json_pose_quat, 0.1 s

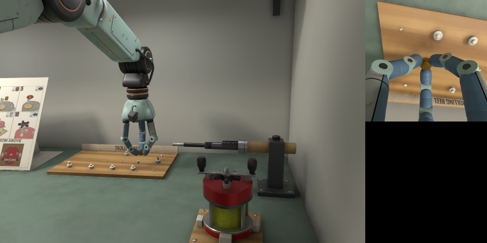R 644 132 59, 1 0 -100, 5 100 0, 13, tips 0 -15 146, 13 7 146, -13 7 146. Base. Camera -31 -373 309, 86 47 -20, 47 -88 -3
{"arm": {"position": [0.644, 0.132, 0.059], "rotation": [0.004, 0.027, 1.000, 0.002], "gripper": 0.013, "thumb": [0.000, -0.015, 0.146], "index": [0.013, 0.007, 0.146], "middle": [-0.013, 0.007, 0.146]}, "base": [0.000, 0.000, 0.000]}

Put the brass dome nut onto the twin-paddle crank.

{"arm": {"position": [0.642, 0.130, 0.073], "gripper": 0.001, "thumb": [0.000, -0.010, 0.144], "index": [0.005, 0.004, 0.142], "middle": [-0.006, 0.003, 0.142]}}
